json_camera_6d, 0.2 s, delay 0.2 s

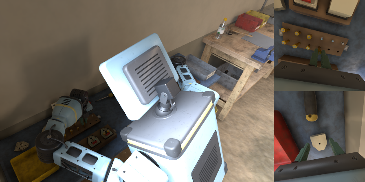R -57 -51 1418, -7 73 68, -66 -54 51, 64. L -306 179 1115, -7 73 68, 74 -42 53, 12. Base. Camera 973, 7 -73 -68
{"right": {"position": [-0.057, -0.051, 1.418], "rotation": [-0.746, 0.413, -0.523, -0.662, -0.544, 0.515], "gripper": 0.064}, "left": {"position": [-0.306, 0.179, 1.115], "rotation": [-0.672, -0.537, 0.511, 0.737, -0.419, 0.530], "gripper": 0.012}, "base": [0.000, 0.000, 0.000]}

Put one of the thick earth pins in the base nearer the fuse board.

{"right": {"position": [-0.057, -0.052, 1.418], "rotation": [-0.746, 0.413, -0.523, -0.662, -0.544, 0.515], "gripper": 0.064}, "left": {"position": [-0.270, 0.154, 1.078], "rotation": [-0.671, -0.537, 0.511, 0.738, -0.418, 0.530], "gripper": 0.000}, "base": [0.000, 0.000, 0.000]}
